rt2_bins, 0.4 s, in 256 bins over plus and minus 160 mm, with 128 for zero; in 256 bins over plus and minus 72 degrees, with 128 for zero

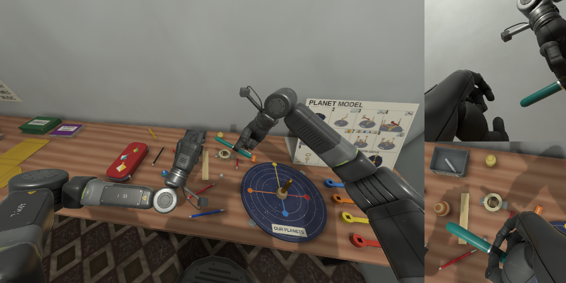R 498 -10 162, -50 52 -69, 77 -9 -63, 4, tips 17 33 108, 19 59 109, 7 45 63, -10 43 56, -21 42 51. L 496 108 197, 95 -19 -26, -23 17 -96, 17, tips 17 -25 106, 17 -69 108, 6 -43 74, -10 -40 66, -21 -39 60. Head 9 38. Camera 137 14 555, 70 12 -70, 15 -99 -2

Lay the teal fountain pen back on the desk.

0 165 98 107 121 111 141 255 128 128 128 128 128 128 128 128 128 128 128 128 128 128 128 123 149 129 125 147 146 211 128 128 128 128 128 128 128 128 128 128 128 128 128 128 128 128 128
